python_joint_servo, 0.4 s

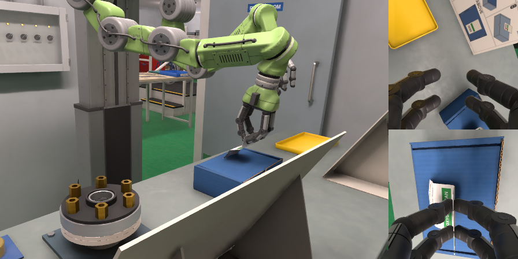R joints -16 43 28 27 129 141 141, 603 -30 1023, -20 0 -98, 98 2 -20, 0, tips 19 -5 146, 18 6 146, -18 6 146, -18 -5 146. L joints 6 -11 68 77 127 142 -89, 560 238 1141, 42 0 -91, 79 -49 37, 30, tips 18 23 146, 18 -23 147, -18 -23 147, -18 23 147. Torso joints 820. Base. Camera 1010 -759 1269, -62 74 -27, 76 65 5
right.servo_j([-0.286, 0.755, 0.484, 0.477, 2.247, 2.454, 2.467])
right.gripper.move(0.000)
right.move_thumb(0.019, -0.005, 0.146)
right.move_index(0.018, 0.006, 0.146)
right.move_middle(-0.018, 0.006, 0.146)
right.move_ring(-0.018, -0.005, 0.146)
left.servo_j([0.106, -0.184, 1.186, 1.352, 2.225, 2.471, -1.561])
left.gripper.move(0.030)
left.move_thumb(0.018, 0.023, 0.146)
left.move_index(0.018, -0.023, 0.147)
left.move_middle(-0.018, -0.023, 0.147)
left.move_ring(-0.018, 0.023, 0.147)
torso.move(0.820)
base.move(0.000, 0.000, 0.000)

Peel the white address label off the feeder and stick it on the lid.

right.servo_j([-0.288, 0.746, 0.371, 0.582, 2.342, 2.288, 2.577])
right.move_thumb(0.019, 0.009, 0.139)
right.move_index(0.018, -0.011, 0.136)
right.move_middle(-0.018, -0.010, 0.137)
right.move_ring(-0.018, 0.013, 0.136)
left.move_thumb(0.018, 0.022, 0.146)
left.move_ring(-0.018, 0.024, 0.147)
